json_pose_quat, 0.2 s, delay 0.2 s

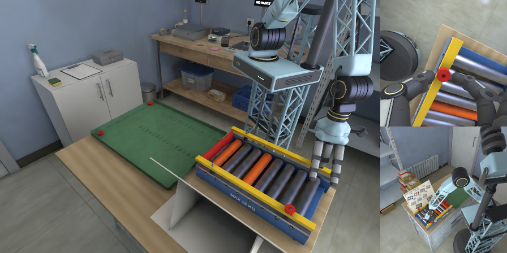R 212 575 136, 5 4 -100, 67 74 6, 34, tips 0 -30 176, 30 124 157, 0 27 178, -30 123 159. Base. Camera 860 931 715, -30 -74 -60, -93 38 0
{"arm": {"position": [0.212, 0.575, 0.136], "rotation": [0.016, 0.358, 0.933, 0.025], "gripper": 0.034, "thumb": [0.000, -0.030, 0.176], "index": [0.030, 0.124, 0.157], "middle": [0.000, 0.027, 0.178], "ring": [-0.030, 0.123, 0.159]}, "base": [0.000, 0.000, 0.000]}

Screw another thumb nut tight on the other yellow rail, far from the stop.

{"arm": {"position": [0.213, 0.575, 0.136], "rotation": [0.001, -0.045, 0.999, 0.025], "thumb": [0.000, -0.030, 0.175], "ring": [-0.030, 0.125, 0.156]}}
